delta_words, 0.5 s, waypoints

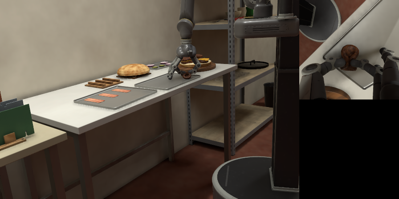R 181 378 1773, -4 100 0, -99 -4 -9, 12, tips 0 -22 155, 30 98 175, 0 13 155, -30 95 176. Base. Camera 1252, -2 28 96, 100 8 0

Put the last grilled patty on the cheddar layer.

R left 1 down 8 tipleft 2 close 12t500506499i500498501m500493500r500500500 B500500500
